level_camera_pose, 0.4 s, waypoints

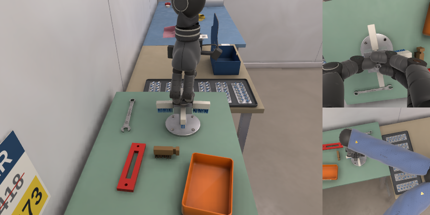R 53 378 552, -1 100 -1, -30 -1 -95, 0, tips 0 -11 160, 15 -2 156, -15 16 162. Base. Camera 1360, -3 59 80, 100 5 0
R513595388499600499470499405000t500500500i500500500m500500500 B500500500

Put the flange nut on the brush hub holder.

R513596387500600499411500454000t500524482i500489491m500468478
